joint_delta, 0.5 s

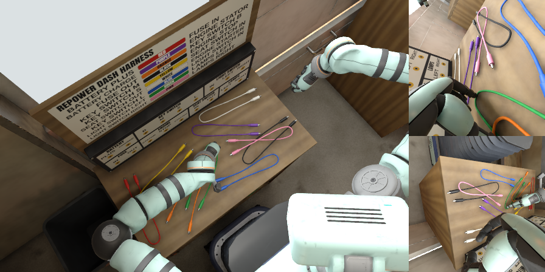R joints 60 104 -48 119 125 -69 -68, 458 -368 166, 56 -31 -77, -22 84 -50, 11, tips 14 23 90, 15 56 91, 5 37 62. L joints 89 42 -91 114 59 -56 49, 458 -10 19, 25 13 -96, -35 94 4, 52, tips 13 5 104, 13 -84 106, 5 -36 63. Torso joints 207. Base. Camera 242 160 1075, 25 -18 -95, -60 -80 0

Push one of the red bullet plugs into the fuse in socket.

R500500500500500500500499t500500500i500500500m500500501 L515521504523520494499501t500501500i500500500m500500499
